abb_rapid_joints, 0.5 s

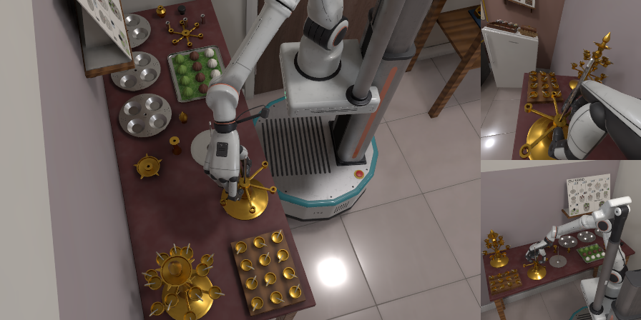R joints -43 16 113 47 42 -75, 364 493 110, -29 13 -95, 35 94 2, 23, tips 24 36 154, 24 98 156, 9 62 104, -14 57 89, -31 56 80. Torso joints 453. Base. Camera 413 1077 1358, -3 -47 -88, -100 7 0
MoveAbsJ [-43.1,15.5,112.7,47.3,41.9,-75.5], vmax, fine, tool0;
g_MoveTo 22.8;
Set_thumb [24.1,35.7,154.1];
Set_index [24.0,97.9,156.4];
Set_middle [8.9,61.8,103.8];
Set_ring [-14.2,57.3,89.3];
Set_little [-31.3,56.4,79.8];
Set_torso [452.5];
Set_base [0.0,0.0,0.0];

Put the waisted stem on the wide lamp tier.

MoveAbsJ [-41.6,14.4,110.6,42.8,45.2,-73.0], vmax, fine, tool0;
Set_thumb [24.2,36.0,154.1];
Set_middle [8.9,61.6,104.9];
Set_ring [-14.2,57.3,93.5];
Set_little [-30.6,56.2,84.2];
